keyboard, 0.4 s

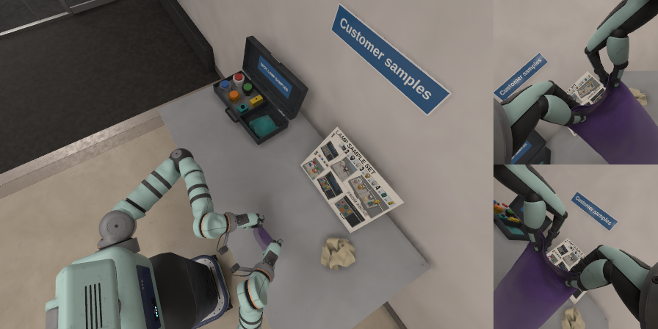R 77 866 116, 16 90 41, 58 -42 69, 0, tips 12 31 106, 17 43 106, 2 43 106. L 30 865 181, 44 90 3, -84 42 -34, 0, tips 13 -31 106, 17 -42 105, 5 -43 107. Base. Camera 1207, -1 90 44, 100 2 0

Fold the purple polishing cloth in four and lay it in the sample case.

B 21 83 2.2
